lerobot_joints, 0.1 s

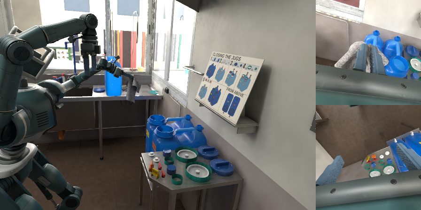R joints 162 2 -127 61 -16 108 -134, 352 -24 1316, 0 0 -100, 0 100 0, 110. L joints 72 88 -39 113 -120 69 41, 495 484 1201, 88 26 -40, 28 -96 0, 9. Torso joints 344. Base. Camera 600 -972 1482, 7 95 -32, 100 -5 6
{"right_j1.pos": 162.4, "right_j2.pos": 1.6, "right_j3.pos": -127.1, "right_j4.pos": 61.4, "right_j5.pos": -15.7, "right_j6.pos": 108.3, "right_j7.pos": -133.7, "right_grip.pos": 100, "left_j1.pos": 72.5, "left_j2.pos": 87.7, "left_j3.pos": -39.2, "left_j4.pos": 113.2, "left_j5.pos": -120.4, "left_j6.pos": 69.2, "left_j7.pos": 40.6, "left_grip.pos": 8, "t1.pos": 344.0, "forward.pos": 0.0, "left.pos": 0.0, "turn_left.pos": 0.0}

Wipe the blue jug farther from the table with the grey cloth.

{"right_j1.pos": 162.5, "right_j2.pos": 1.9, "right_j3.pos": -127.2, "right_j4.pos": 62.3, "right_j5.pos": -15.7, "right_j6.pos": 107.6, "right_j7.pos": -133.5, "right_grip.pos": 100, "left_j1.pos": 83.3, "left_j2.pos": 77.3, "left_j3.pos": -35.1, "left_j4.pos": 104.3, "left_j5.pos": -121.4, "left_j6.pos": 85.1, "left_j7.pos": 32.1, "left_grip.pos": 5, "t1.pos": 347.0, "forward.pos": 0.2, "left.pos": 0.0, "turn_left.pos": 0.0}
